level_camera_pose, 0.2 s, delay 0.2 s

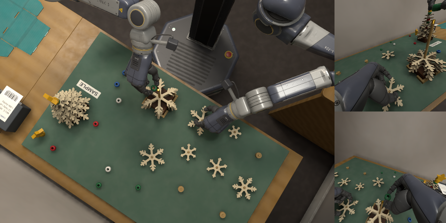R -47 919 186, 32 91 -28, -56 -5 -82, 9, tips 16 29 125, 16 60 126, 7 44 69, -10 41 61, -21 40 56. L 124 1088 118, -36 90 24, 65 5 76, 25, tips 15 -19 125, 15 -75 126, 6 -43 74, -10 -40 66, -22 -39 60. Base. Camera 1173, 0 99 12, 100 0 0
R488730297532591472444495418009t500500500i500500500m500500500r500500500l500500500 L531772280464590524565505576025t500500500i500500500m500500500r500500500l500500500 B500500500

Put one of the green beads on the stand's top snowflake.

R489730302533591474446495416000t500505499i501495499 L535775278466590525567505574025l501500499
